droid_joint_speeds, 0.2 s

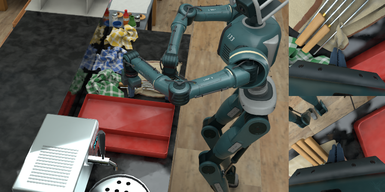R joints 99 -20 -104 69 104 -77 103, 373 186 14, 0 0 -100, 29 96 1, 3. L joints 86 35 -87 79 86 -90 82, 545 194 14, 1 0 -100, -61 79 0, 2. Torso joints 418. Base. Camera 272 1673 1359, 10 -73 -67, -99 -15 1

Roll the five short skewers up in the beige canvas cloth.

[0.15, 0.04, -0.04, 0.08, 0.14, 0.04, -0.02, 0.96, 0.05, -0.02, 0.02, 0.00, 0.02, -0.05, -0.11, 0.97, -0.003, 0.000, 0.000, 0.00]
